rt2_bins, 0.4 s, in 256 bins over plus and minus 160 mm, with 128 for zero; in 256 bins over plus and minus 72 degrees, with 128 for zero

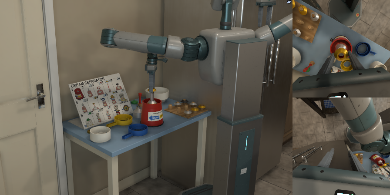R 133 -396 619, 0 0 -100, 0 100 0, 60. L 401 264 222, -1 1 -100, -77 64 1, 57. Base. Camera -1440 1388 883, 82 -48 -32, -51 -86 0

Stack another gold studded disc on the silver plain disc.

0 128 128 128 128 128 128 136 127 128 120 128 128 128 150 128 128 128
